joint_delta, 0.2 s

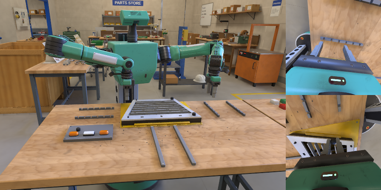R joints 113 41 -111 137 -82 74 17, 377 -140 86, 0 -1 -100, -97 25 -1, 19. L joints 118 71 -120 117 96 -83 -62, 490 389 88, 0 0 -100, 97 -26 0, 70. Torso joints 586. Base. Camera 1454 -451 509, -88 34 -34, 35 94 1

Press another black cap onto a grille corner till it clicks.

R493416526514504482598489 L500500500500500500500500 B500500500
